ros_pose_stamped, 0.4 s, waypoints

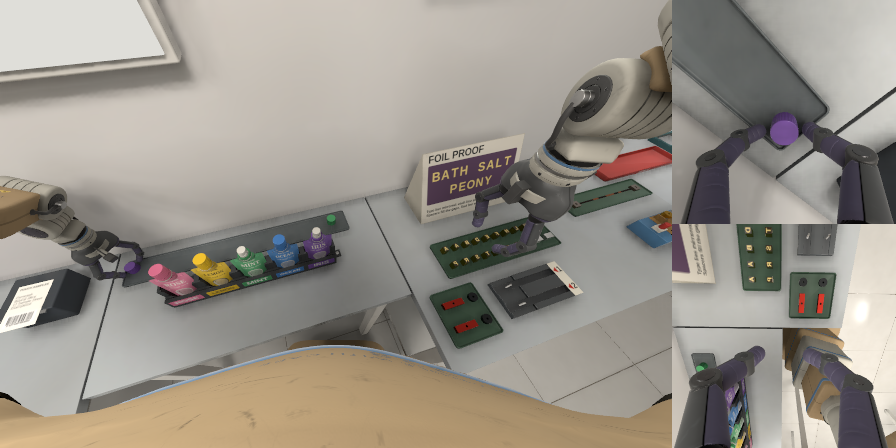R 308 -276 300, 0 0 -100, -96 -26 0, 41, tips 0 -29 146, 0 28 147. L 365 613 27, 0 0 -100, -91 42 0, 39, tips 0 28 146, 0 -28 147. Base. Head 0 55. Camera 89 2 644, 57 0 -82, 0 -100 0
right_pose: {position: {x: 0.3078, y: -0.2765, z: 0.3002}, orientation: {x: 0.795, y: -0.606, z: 0.001, w: 0.003}}
right_gripper: {position: 0.0405}
right_thumb: {thumb_x: 0.0000, thumb_y: -0.0288, thumb_z: 0.1463}
right_index: {index_x: 0.0000, index_y: 0.0284, index_z: 0.1465}
left_pose: {position: {x: 0.3651, y: 0.6127, z: 0.0273}, orientation: {x: 0.539, y: -0.842, z: 0.001, w: 0.002}}
left_gripper: {position: 0.0393}
left_thumb: {thumb_x: 0.0000, thumb_y: 0.0282, thumb_z: 0.1463}
left_index: {index_x: 0.0000, index_y: -0.0277, index_z: 0.1468}
base: {forward: 0.0000, left: 0.0000, turn_left: 0.000}
head: {pan: 0.001, tilt: 0.959}

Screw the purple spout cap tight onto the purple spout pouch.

right_pose: {position: {x: 0.3079, y: -0.2763, z: 0.3002}, orientation: {x: 0.795, y: -0.606, z: 0.000, w: 0.002}}
right_gripper: {position: 0.0408}
right_index: {index_x: 0.0000, index_y: 0.0290, index_z: 0.1469}
left_pose: {position: {x: 0.3649, y: 0.6131, z: 0.0277}, orientation: {x: 0.539, y: -0.842, z: 0.000, w: 0.001}}
left_gripper: {position: 0.0296}
left_thumb: {thumb_x: 0.0000, thumb_y: 0.0222, thumb_z: 0.1463}
left_index: {index_x: 0.0000, index_y: -0.0226, index_z: 0.1468}
head: {pan: 0.002, tilt: 0.959}
